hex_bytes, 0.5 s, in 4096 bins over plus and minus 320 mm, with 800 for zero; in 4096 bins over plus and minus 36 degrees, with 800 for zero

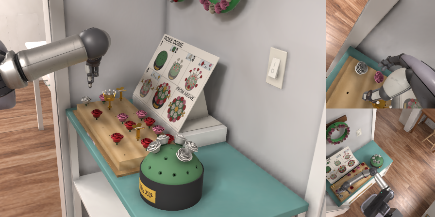R -277 501 1441, -3 100 -6, -14 6 99, 62, tips 12 2 105, 20 76 106, 6 77 105, -8 34 55. Base. Camera 1503, 1 39 92, 100 -3 0

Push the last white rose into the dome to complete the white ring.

85E8B09007857B37643A6800800800800800800800800800800800800800800800
